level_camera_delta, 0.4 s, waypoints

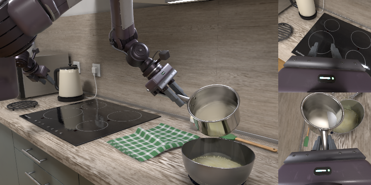R 134 227 868, 68 71 -15, -54 36 -76, 23. L -459 240 1344, 28 64 71, 93 0 -36, 44. Camera 446, -1 22 97, 100 3 0

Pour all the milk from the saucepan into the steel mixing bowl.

R539495496523495481477 L500500499500500500500
